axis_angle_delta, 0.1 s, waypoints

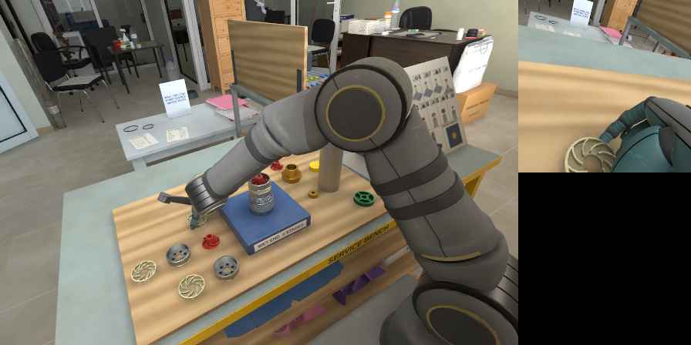R 548 206 804, 27 33 -91, 77 -64 -1, 31, tips 13 8 105, 13 67 105, 5 36 59. Base. Camera 7 295 1273, 74 -37 -56, -49 -87 -7

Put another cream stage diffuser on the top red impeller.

position: 0.0 0.0 -0.1; rotation: -0.05 -0.11 0.99 0.8; gripper: 1.6; thumb: 0.0 1.0 -0.1; index: 0.1 -0.9 -0.1; middle: 0.0 0.0 -0.1
base: 0.0 0.0 0.0
